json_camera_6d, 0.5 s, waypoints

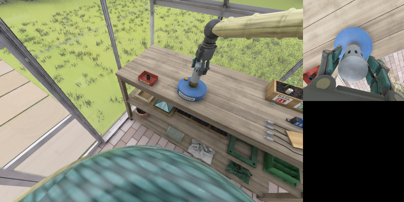R 301 -203 763, 0 62 78, 27 75 -60, 73. Camera 680, 0 -62 -78
{"arm": {"position": [0.301, -0.203, 0.763], "rotation": [0.963, -0.210, 0.169, 0.269, 0.754, -0.599], "gripper": 0.073}}

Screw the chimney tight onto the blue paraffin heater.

{"arm": {"position": [0.300, -0.204, 0.764], "rotation": [0.963, -0.210, 0.169, 0.270, 0.754, -0.599], "gripper": 0.045}}
